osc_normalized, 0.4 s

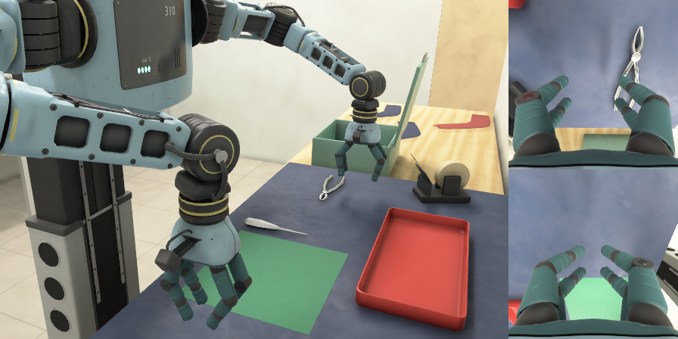R 359 -254 101, 0 0 -100, -100 -1 0, 21, tips 19 -19 131, 19 19 131, -19 19 131, -19 -19 131. L 411 431 65, 0 0 -100, -100 -2 0, 68, tips 19 42 131, 19 -42 131, -19 -42 131, -19 42 131. Base. Camera 623 -688 485, -39 85 -35, 91 42 1

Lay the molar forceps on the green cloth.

[0.000, 0.000, 0.000, 0.000, 0.000, 0.000, 0.62, 0.000, 0.000, 0.000, 0.000, 0.000, 0.000, 0.000, 0.000, 0.000, 0.000, 0.000, 0.000, -0.099, 0.034, -0.015, 0.000, 0.000, 0.000, -0.22, 0.000, 0.000, 0.000, 0.000, 0.000, 0.000, 0.000, 0.000, 0.000, 0.000, 0.000, 0.000, 0.000, 0.000, 0.000]
